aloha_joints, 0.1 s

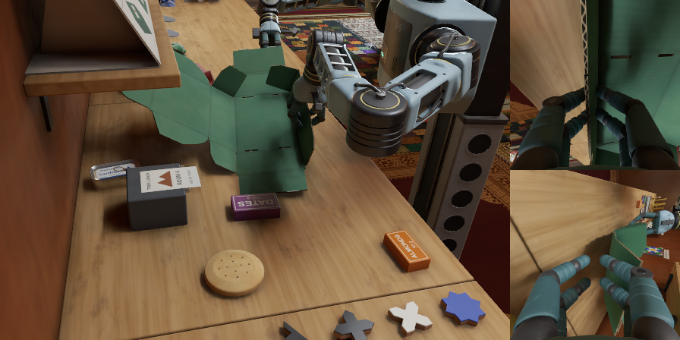R joints 65 88 -73 107 142 -73 -86, 396 -258 912, -4 81 -58, -2 58 81, 12, tips 19 -14 131, 19 14 131, -19 14 131, -19 -14 131. L joints 79 51 -79 139 -99 80 89, 333 69 877, 11 -28 -95, 99 5 10, 0, tips 19 6 130, 19 -7 130, -19 -7 131, -19 6 130. Torso joints 597. Base. Camera 486 1124 1396, -3 -85 -53, -100 2 3
[1.378, 0.886, -1.387, 2.419, -1.730, 1.397, 1.558, 0.00, 0.019, 0.006, 0.130, 0.019, -0.007, 0.130, -0.019, -0.007, 0.131, -0.019, 0.006, 0.130, 1.142, 1.529, -1.274, 1.860, 2.476, -1.266, -1.497, 0.11, 0.019, -0.014, 0.131, 0.019, 0.014, 0.131, -0.019, 0.014, 0.131, -0.019, -0.014, 0.131, 0.597, 0.000, 0.000, 0.000]

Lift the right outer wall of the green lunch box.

[1.378, 0.756, -1.468, 2.361, -1.810, 1.479, 1.623, 0.00, 0.019, -0.012, 0.120, 0.019, 0.020, 0.112, -0.019, 0.022, 0.113, -0.019, -0.021, 0.112, 1.141, 1.517, -1.269, 1.910, 2.456, -1.220, -1.456, 0.11, 0.019, -0.014, 0.131, 0.019, 0.015, 0.131, -0.019, 0.015, 0.132, -0.019, -0.014, 0.131, 0.597, 0.000, 0.000, 0.000]
